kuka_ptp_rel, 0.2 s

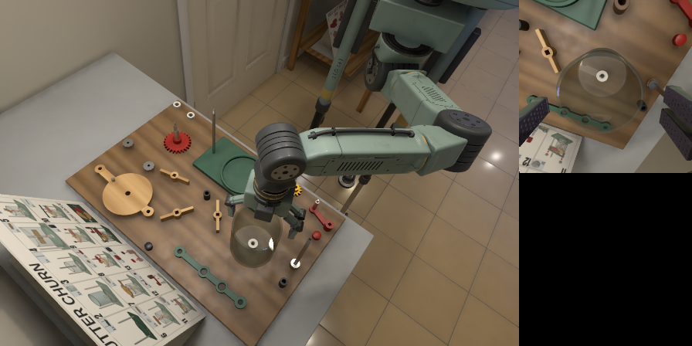R joints -26 110 85 83 -110 -97 -66, 758 -166 154, 0 0 -100, -13 99 0, 120. Torso joints 618. Base. Camera 1068 -128 807, -54 -11 -84, -36 93 11

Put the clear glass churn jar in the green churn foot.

PTP_REL {A1 0.08, A2 -0.25, A3 0.14, A4 0.08, A5 0.22, A6 0.17, A7 -0.08}
